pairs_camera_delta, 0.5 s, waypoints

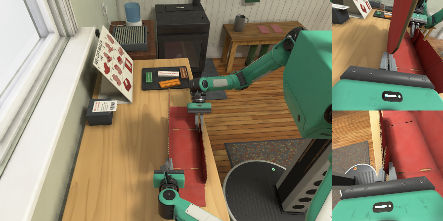R 156 85 1061, 0 100 -10, -100 0 1, 8. L 11 208 904, 1 -44 90, 100 1 -1, 2. Base. Camera 836, -1 -71 -70

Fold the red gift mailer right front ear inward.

R: position x=+1 y=-16 z=+8 rotation rx=+0.2 ry=-0.1 rz=-0.2 grip=+5 | L: position x=+0 y=+0 z=+0 rotation rx=+0.1 ry=-0.3 rz=+0.1 grip=-2 | base forward=+0 left=+0 turn_left=+0.0
